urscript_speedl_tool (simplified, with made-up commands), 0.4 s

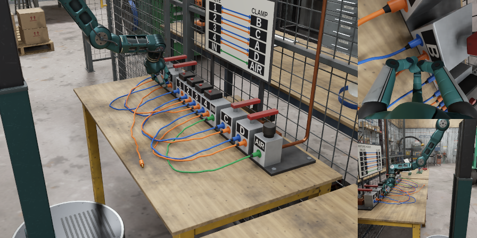R -77 723 1864, 37 90 25, 84 -21 -49, 4, tips 0 -7 151, -10 -6 133, -10 6 151. Base. Camera 1605, -1 44 90, 100 2 0

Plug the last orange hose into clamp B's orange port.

speedl(in_tool([-0.014, -0.010, -0.009, 0.00, 0.00, 0.00]), a=5)
rq_move(255)
set_thumb([0.000, 0.000, 0.000])
set_index([0.000, 0.000, 0.000])
set_middle([0.000, 0.000, 0.000])
set_base([0.000, 0.000, 0.000])
